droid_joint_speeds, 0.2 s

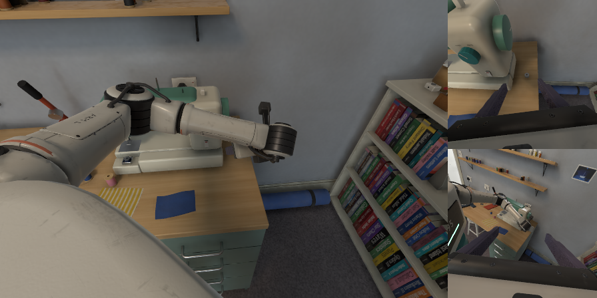R joints 61 36 -6 137 -81 91 13, 334 -65 482, 32 84 -44, 95 -31 9, 128. L joints 72 38 -91 95 -146 99 115, 566 326 113, 39 59 -70, 83 -56 -1, 84. Torso joints 351. Camera 134 52 585, 57 46 -68, 63 -78 0

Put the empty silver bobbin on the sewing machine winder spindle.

[-0.03, 0.00, 0.01, 0.02, -0.01, -0.01, 0.00, 0.00, 0.04, -0.38, -0.14, -0.90, 0.13, -0.28, 0.07, 0.60, 0.007]
